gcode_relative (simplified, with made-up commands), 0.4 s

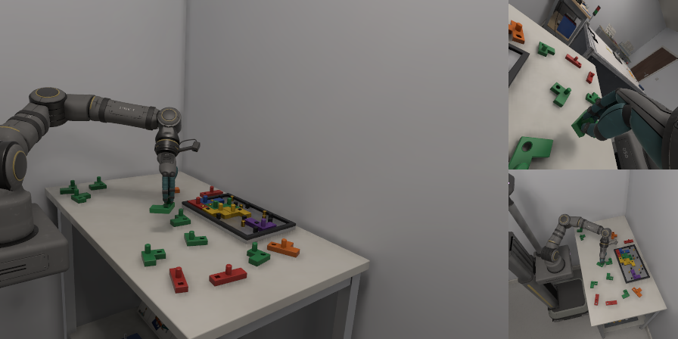R 425 -89 93, -4 -6 -100, -55 -83 7, 6, tips 13 29 104, 20 47 106, 5 49 106. Base. Camera -58 -972 435, 64 73 -25, 76 -64 7

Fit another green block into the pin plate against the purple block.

G91 G1 X62.5 Y-34.5 Z0.4 A-0.1 B0.4 C36.3 S0.0
